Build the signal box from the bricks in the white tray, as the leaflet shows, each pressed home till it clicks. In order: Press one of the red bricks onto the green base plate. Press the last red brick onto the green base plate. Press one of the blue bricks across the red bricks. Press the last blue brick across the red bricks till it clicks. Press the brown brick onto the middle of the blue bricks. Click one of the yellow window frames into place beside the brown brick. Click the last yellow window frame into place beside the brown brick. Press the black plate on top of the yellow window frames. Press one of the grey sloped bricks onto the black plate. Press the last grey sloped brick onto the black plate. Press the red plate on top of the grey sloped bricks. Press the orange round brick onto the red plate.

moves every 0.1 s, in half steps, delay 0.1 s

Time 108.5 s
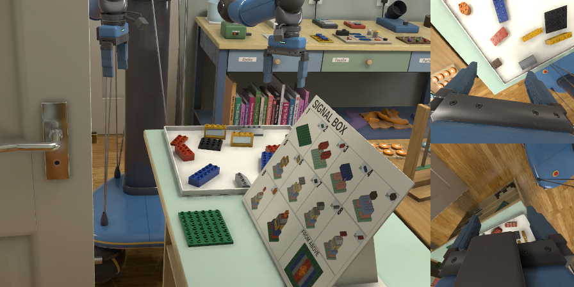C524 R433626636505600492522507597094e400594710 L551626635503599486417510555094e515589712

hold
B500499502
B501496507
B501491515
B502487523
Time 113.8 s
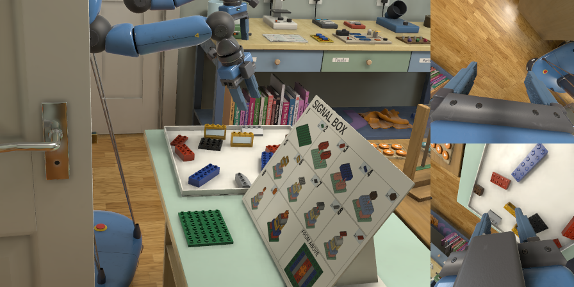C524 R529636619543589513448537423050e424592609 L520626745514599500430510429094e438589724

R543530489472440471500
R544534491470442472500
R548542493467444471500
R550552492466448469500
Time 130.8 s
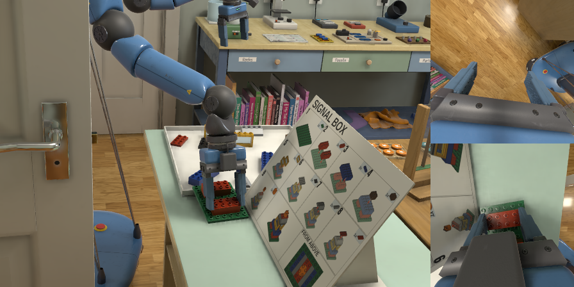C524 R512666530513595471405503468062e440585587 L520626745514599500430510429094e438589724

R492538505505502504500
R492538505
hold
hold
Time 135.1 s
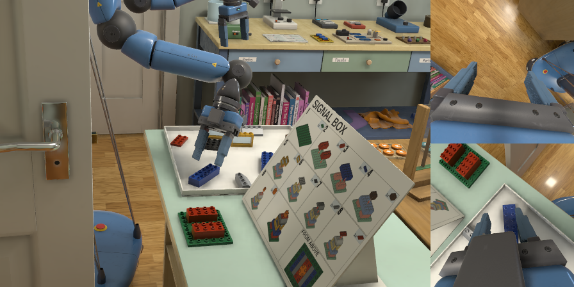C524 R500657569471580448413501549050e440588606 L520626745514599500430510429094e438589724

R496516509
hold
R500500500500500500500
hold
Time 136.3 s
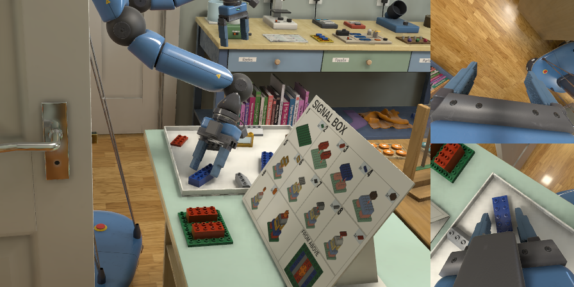C524 R498666571468580449415500553050e445586606 L520626745514599500430510429094e438589724

R499504498500500500460
R500502500500500500460
R498500501500500500469
hold
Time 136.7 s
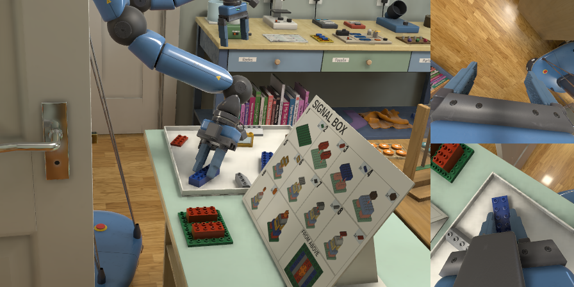C524 R498667570468580449415500553030e445585606 L520626745514599500430510429094e438589724

R500500500
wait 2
R500486500
R500468496500498500500
R501456476500490500500
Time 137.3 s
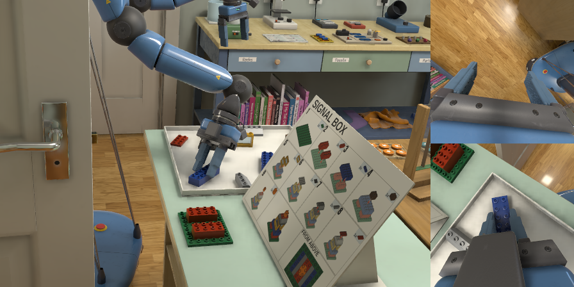C524 R498666570468580449415500553030e444586606 L520626745514599500430510429094e438589724

R505452449500480500500
R508458419500470500500
R510466396500460500500
R513476383498452501500
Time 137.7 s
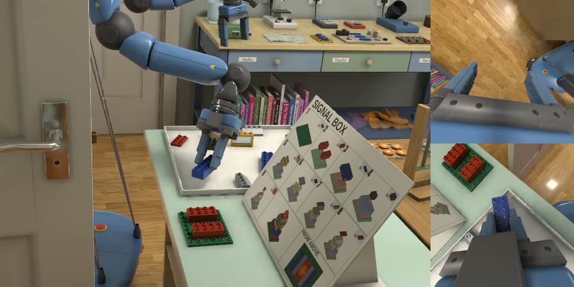C524 R499656560476580446409500540030e437589604 L520626745514599500430510429094e438589724

R513484380497450499500
R514494382499450498500
R513502387499452498500
R511508403499460498500
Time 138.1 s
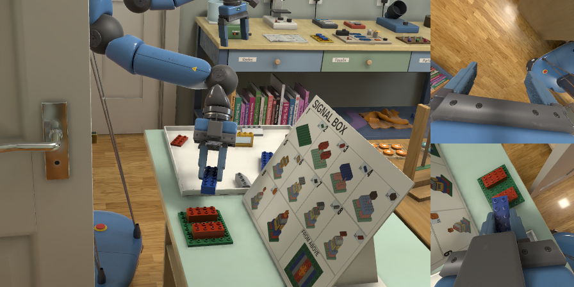C524 R502653533497580441400500505030e432590598 L520626745514599500430510429094e438589724

R510516423499468498500
R506520451500478500500
R504522476500488500500
R504518491
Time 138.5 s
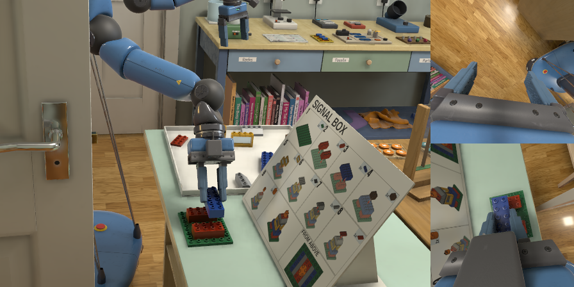C524 R504656516512580441402500480030e432589592 L520626745514599500430510429094e438589724

R502512499
R501506502
hold
hold
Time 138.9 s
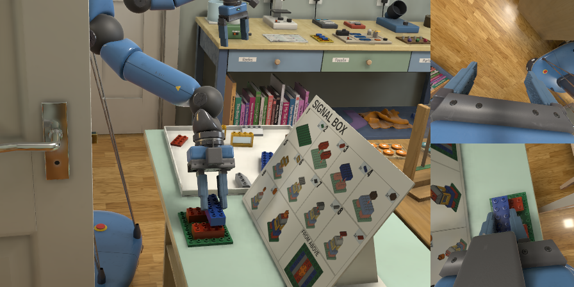C524 R505659515513580441402500478030e433588591 L520626745514599500430510429094e438589724

R499502498
R499506498
R497506499
R500504500
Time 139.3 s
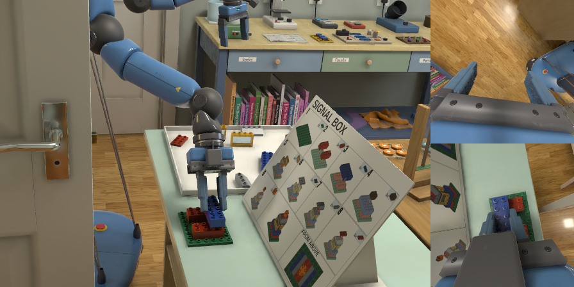C524 R505660515513580442402500478030e433588591 L520626745514599500430510429094e438589724

R500506500
R500508500
R498510501
R498512501
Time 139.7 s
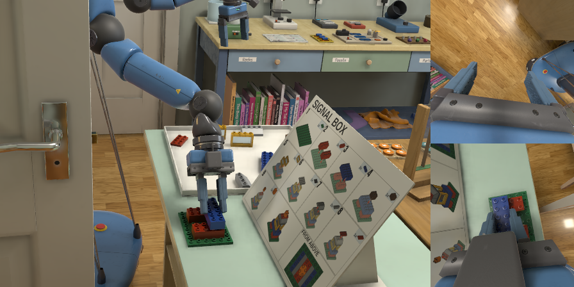C524 R505661514513580441402500478030e434588590 L520626745514599500430510429094e438589724

R497520502504500502500
R496528500
R494534502505500504500
R492540503
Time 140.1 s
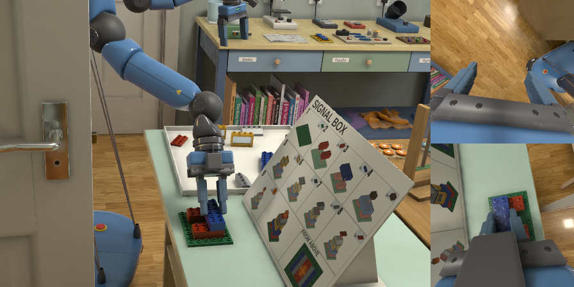C524 R505662514513580441402500478030e435587590 L520626745514599500430510429094e438589724

R492540503507500503500
hold
hold
hold
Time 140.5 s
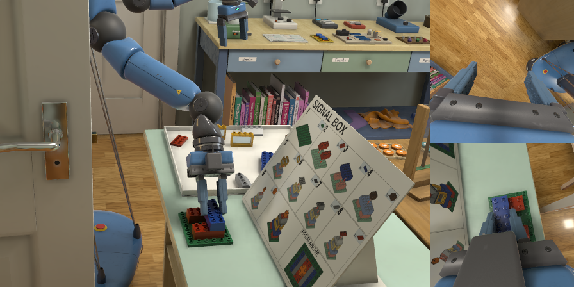C524 R505662514513580441402500478030e435587589 L519626746515599499430510429094e438589724

R494522502504500502500
R497506502503500501511
R498502501
hold
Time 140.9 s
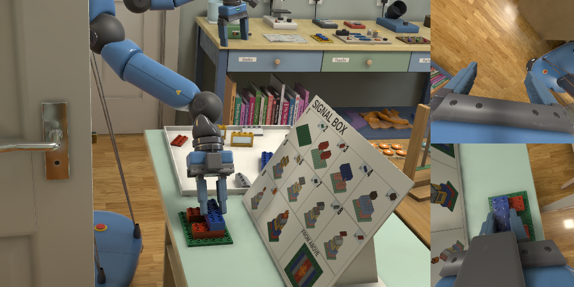C524 R505662514513580441402500478030e434588590 L520626745514599500430510429094e438589724

hold
hold
R500498500500500500500
hold
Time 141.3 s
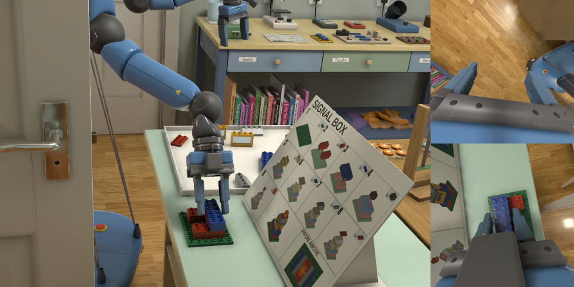C524 R505662515513580442402500478041e434588590 L520626745514599500430510429094e438589724

hold
hold
hold
R500486500
R500468500500498500500
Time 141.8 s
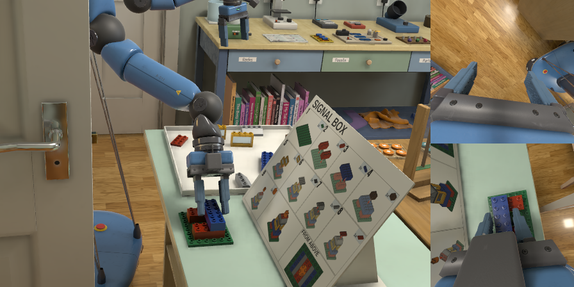C524 R505662515513580442402500478041e434588590 L520626745514599500430510429094e438589724

R500452504501498502500
R505442511503496505500
R516434532506486510500
R527430557509476518540
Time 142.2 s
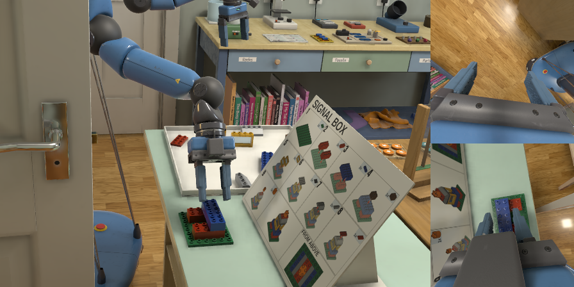C524 R505652516513581443403498476041e432589592 L520626745514599500430510429094e438589724

R537436581514466526540
R545446597519458530540
R551458605521454529540
R552470611523452528540
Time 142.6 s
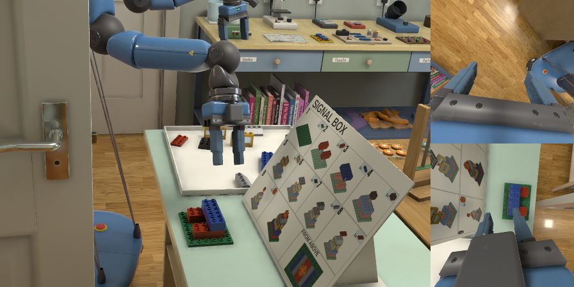C524 R513638533510588454413486452041e435588594 L520626745514599500430510429094e438589724

R552478614523450525540
R552482614524448523527
R553486616525448520500
R553490616525448517500
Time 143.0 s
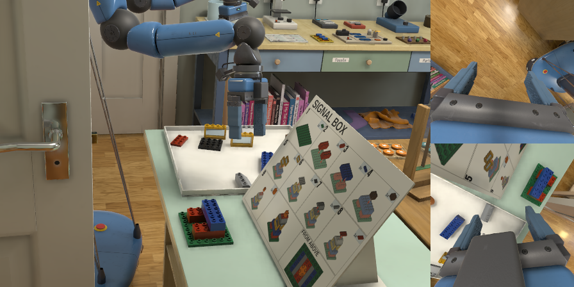C524 R524632557506596473441482421094e444585597 L520626745514599500430510429094e438589724

R551496612525450513500
R549498606524456511500
R542500592519464507500
R533502574514472503500
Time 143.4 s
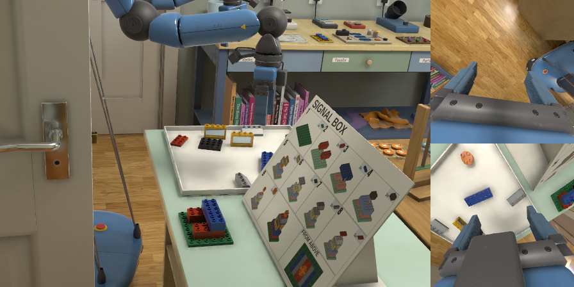C524 R535631582502600492477493403094e455579600 L520626745514599500430510429094e438589724

R525506553510482501500
R517504534506492501500
R507502515503498501500
R502500503
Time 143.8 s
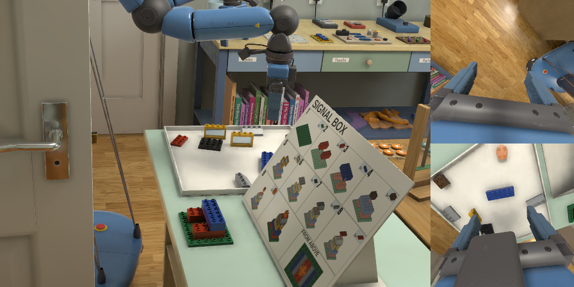C524 R540632595500600500492500400094e461576603 L520626745514599500430510429094e438589724

hold
hold
R498500501 L500500500
R498508501e500508500 L500508500e500508500
R500520500e500522500 L500520500e500522500
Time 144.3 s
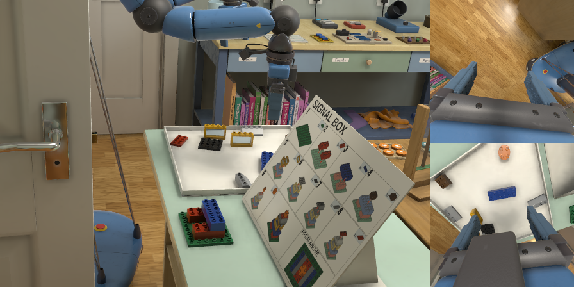C524 R541632596500600500492500400094e461575603 L520626745514599500430510429094e438589724

R500534500e500534500 L500534500e500536500
R500544500e500540500 L500546500e497540499
R500552500e500540500 L500552500e497542499
R500546500e500540500 L500544500e497540499
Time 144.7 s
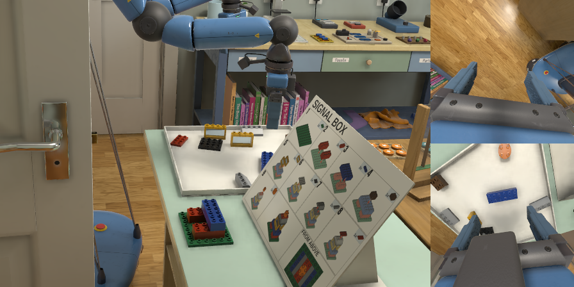C524 R541640596500600500492500400094e461582603 L520634745514599500430510429094e437596724

R500536500e500538500 L498536501e500540500
R500534500e500538500 L498534501e500540500
R500538500e500540500 L500538500e500540500
R500540500e500540500 L500540500e500540500
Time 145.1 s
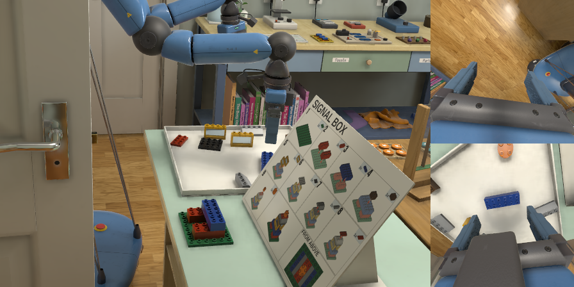C524 R541649596500600500492500400094e461591603 L520643745514599500430510429094e437605724

R500540500e500540500 L500540500e500540500
R500538500e500540500 L500538500e500540500
R500532500e500540500 L499532498e500540500
R500520500e500534500 L499520498e503534501
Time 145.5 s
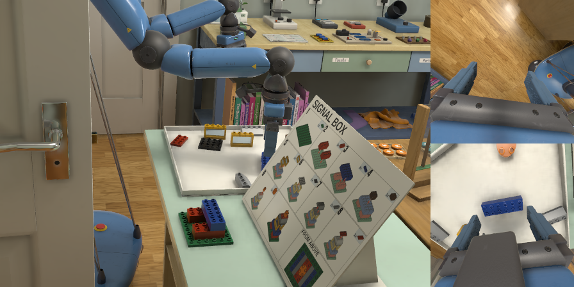C524 R541659596500600500492500400094e461600603 L520652745514599500430510429094e437614724

L500508500
hold
hold
hold
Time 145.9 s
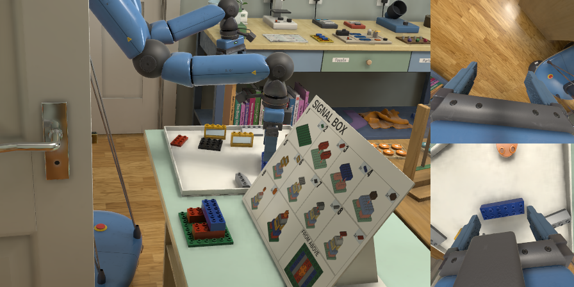C524 R541661596500600500492500400094e461604603 L520655745514599500430510429094e438618724

hold
R499508498
R499514498
R498516501500498500500
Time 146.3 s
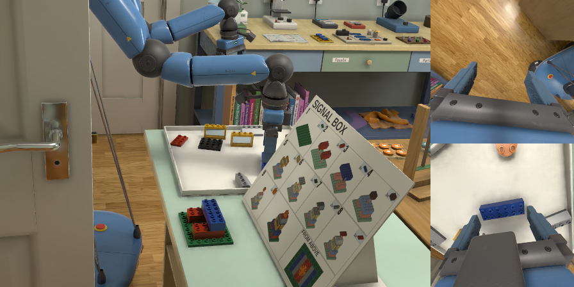C524 R541662596500600500492500400094e461604603 L520655745514599500430510429094e438618724

R498514501
R500514500
R500514500
R500508500
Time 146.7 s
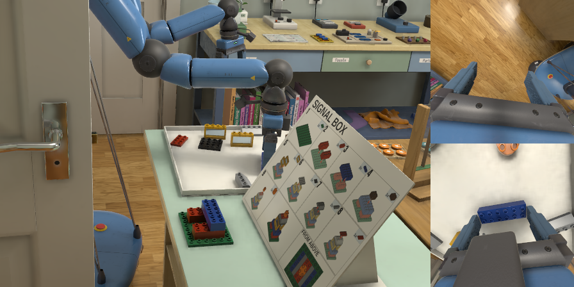C524 R541666596500600500492500400094e461604603 L520655745514599500430510429094e438618724

hold
R500500500500500500460
R500500500500500500460
R500500500500500500460
hold
R500502500500500500460
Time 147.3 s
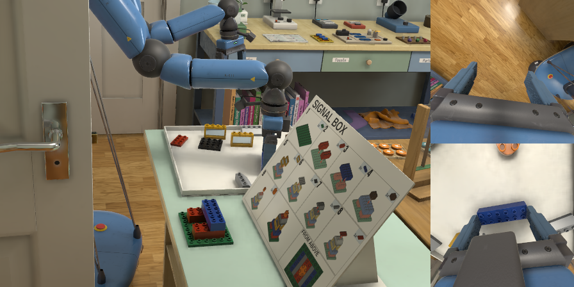C524 R541666596500600500492500400090e461604603 L520655745514599500430510429094e438618724

R500502500500500500490
R500502500500500500490
R500502500500500500490
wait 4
R499484498
R496466493
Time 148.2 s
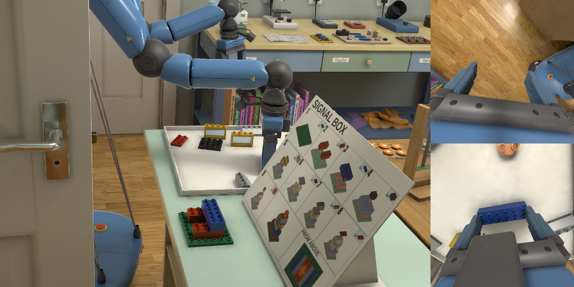C524 R541666596500600500492500400089e461604603 L520655745514599500430510429094e438618724

R484450472
R468442447
R454446420
R444458401
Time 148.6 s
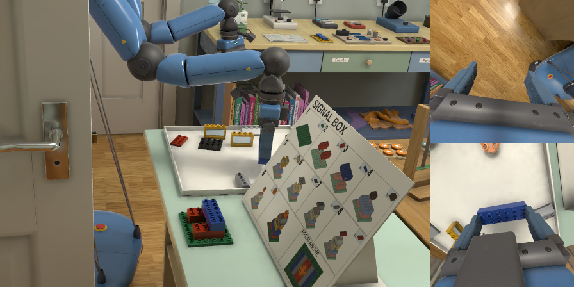C524 R536655587501600500492500400089e458606601 L520655745514599500430510429094e438618724

R439470390
R438476388
R436482389498496501500
R437488386498492501500
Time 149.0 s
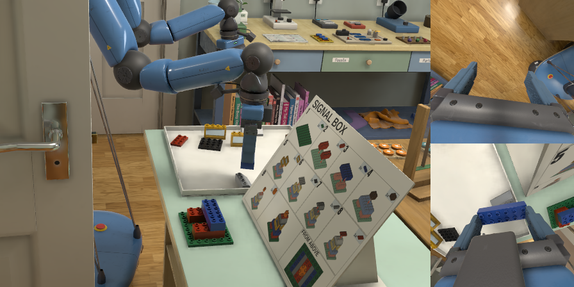C524 R523648563500600500493500400089e451609592 L520655745514599500430510429094e438618724

R437492386500488500500
R438494388500484500500
R438500388498480501500
R437506391498478501500
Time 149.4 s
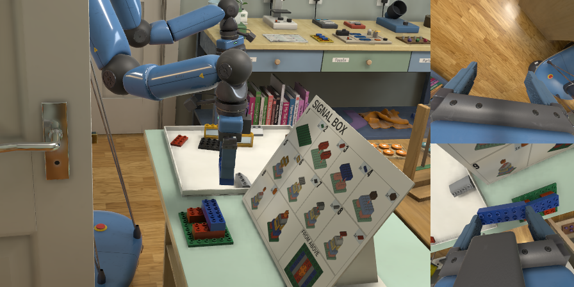C524 R509646537500600501504501400089e446610582 L520655745514599500430510429094e438618724

R445510402498478501500
R454516418500480500500
R470520446499486498500
R483522470497492499500
